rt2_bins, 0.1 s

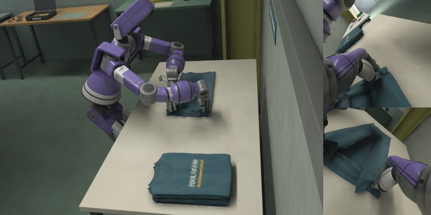R 568 -135 836, 0 0 -100, 1 100 0, 3, tips 15 31 124, 21 49 125, 5 49 126, -13 48 122. L 368 -137 837, 0 0 -100, 0 100 0, 2, tips 15 -36 124, 21 -53 126, 6 -54 126, -13 -49 122. Base. Camera 815 -1834 1858, -25 83 -50, 97 21 -13

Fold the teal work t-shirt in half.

0 128 134 136 128 128 128 255 128 128 128 128 128 128 128 128 128 128 128 128 128 134 135 128 128 128 255 128 128 128 128 128 128 128 128 128 128 128 128 128 128 128
